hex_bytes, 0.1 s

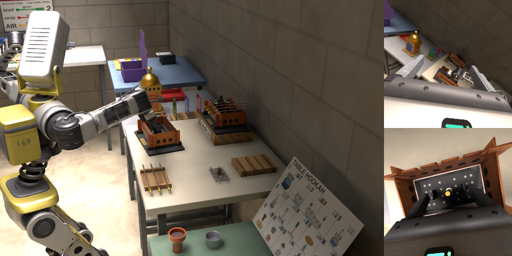R -168 801 1772, 38 91 15, 35 0 -94, 95. L -538 405 1765, 81 23 54, 58 -29 -76, 110. Base. Camera 1705, 0 41 91, 100 1 0

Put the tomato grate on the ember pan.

86F84E74D7FB80180C241800800800800800800000800800800
